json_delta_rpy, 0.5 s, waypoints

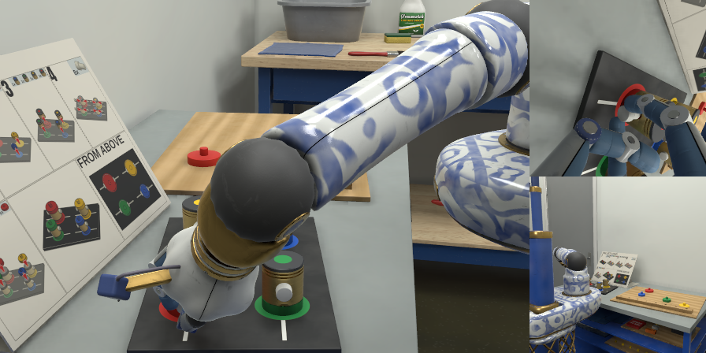R 500 434 46, 42 -51 -75, 0 -83 56, 25, tips 0 29 102, 15 8 148, -14 7 147. Base. Camera 313 980 399, 18 -92 -34, -98 -19 0

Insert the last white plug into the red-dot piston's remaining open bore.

{"arm": {"position": {"x": 1.6, "y": -7.5, "z": 0.3}, "grip": 0.07, "index": {"index_x": -5.7, "index_y": -0.3, "index_z": -1.9}, "middle": {"middle_x": 6.3, "middle_y": -0.7, "middle_z": -2.4}}, "base": {"forward": 0.0, "left": 0.2, "turn_left": 0.0}}
